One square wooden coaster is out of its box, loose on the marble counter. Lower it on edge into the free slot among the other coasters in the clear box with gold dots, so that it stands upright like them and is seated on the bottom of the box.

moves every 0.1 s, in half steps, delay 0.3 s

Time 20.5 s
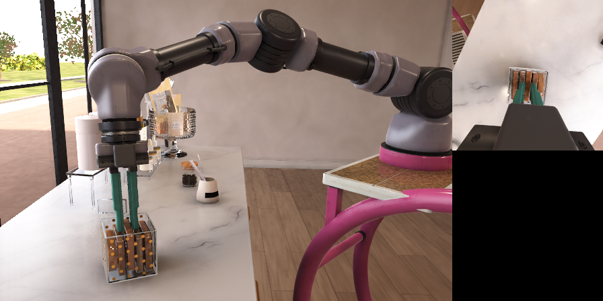C513 R460569398508598481408500462011e527487472

R502498500500500500509
hold
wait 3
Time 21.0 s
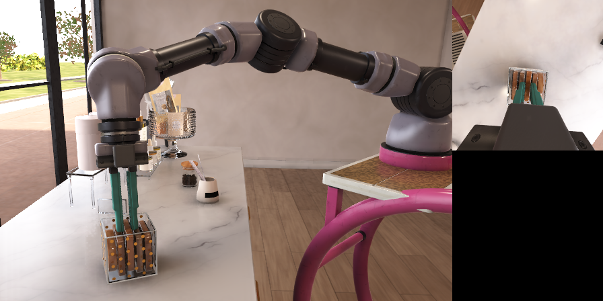C513 R460569398508598482408500462011e527487472

R504496501
R504482501
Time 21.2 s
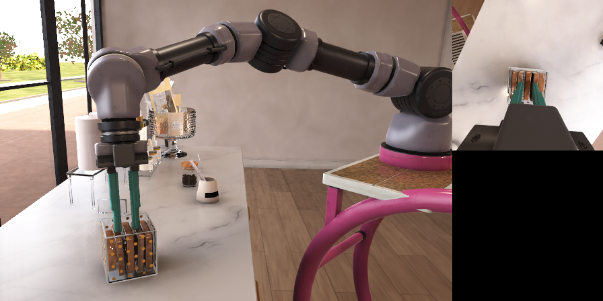C513 R459569398508598481408500462020e527487472

R502462500500500500540
R502436502500500500540
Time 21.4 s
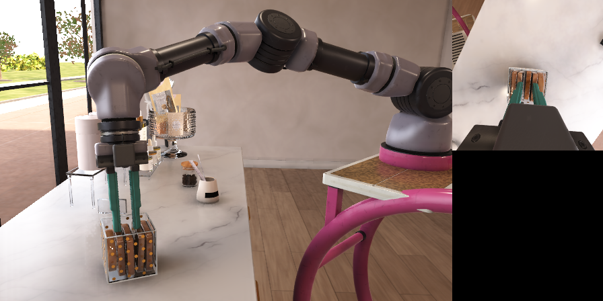C513 R459569398508598482408500462020e527487472

R501422504500500500540
R499416506500500500540
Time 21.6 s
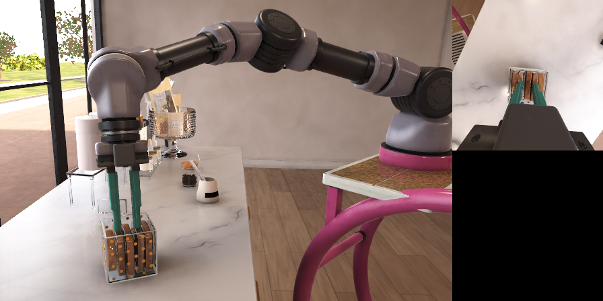C513 R460567398508598482408500462020e527485472

R501426504502500500521
R502452502
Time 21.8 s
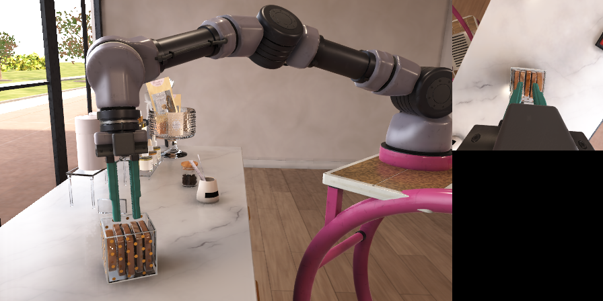C513 R460563398508598482408500462029e528484472

R504480501500500500500
hold
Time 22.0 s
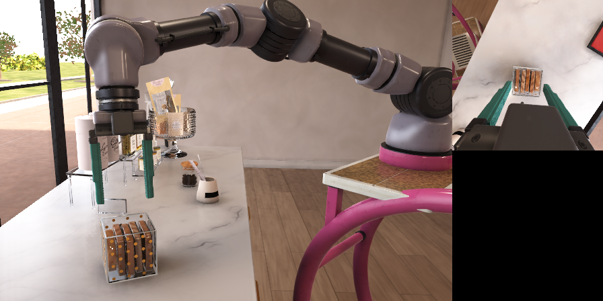C513 R459554399508598481408500462069e529480471

hold
hold
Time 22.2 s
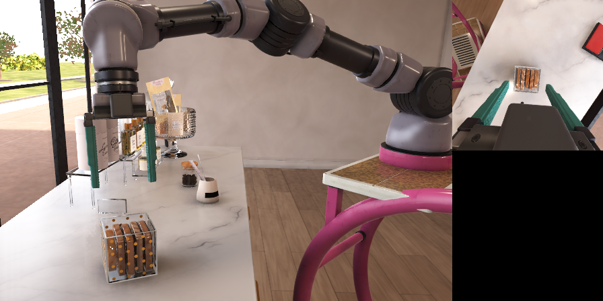C513 R459548399508598482408500462080e530477470

hold
hold
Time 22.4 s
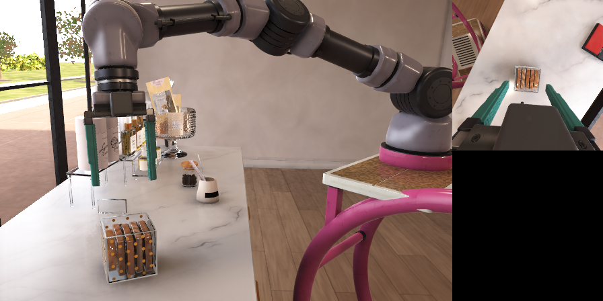C513 R459548399508598482408500462080e530477471

R502498498
hold
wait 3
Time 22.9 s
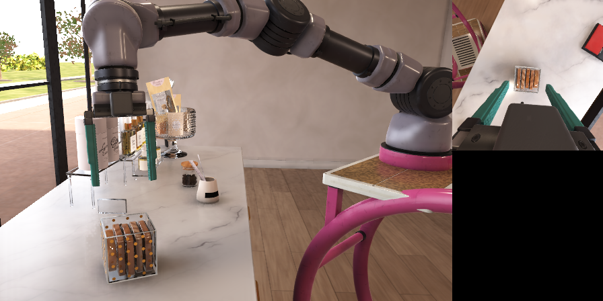C513 R459549399508598482408500462080e530478470

hold
hold
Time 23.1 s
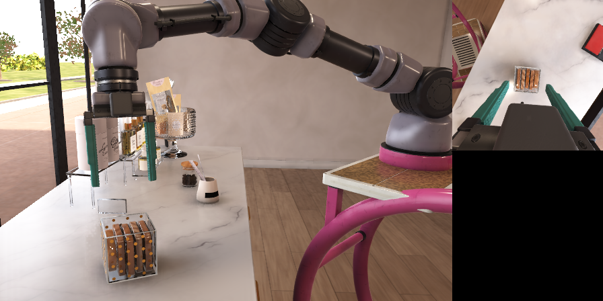C513 R459549399508598482408500462080e530478470

hold
hold
